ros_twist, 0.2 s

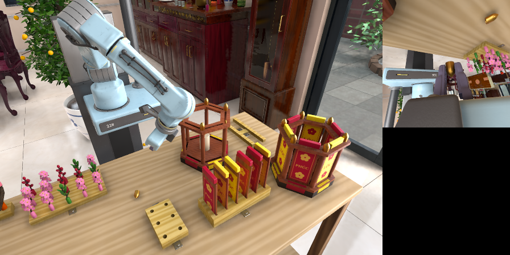R 503 44 134, -39 -32 -87, 64 -77 0, 15. Camera 1103 -141 615, -72 39 -57, 50 87 -4

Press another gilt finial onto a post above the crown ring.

twist: {linear: {x: -0.001, y: 0.121, z: 0.183}, angular: {x: -0.01, y: -0.03, z: -0.70}}
gripper: {position: 0.000}
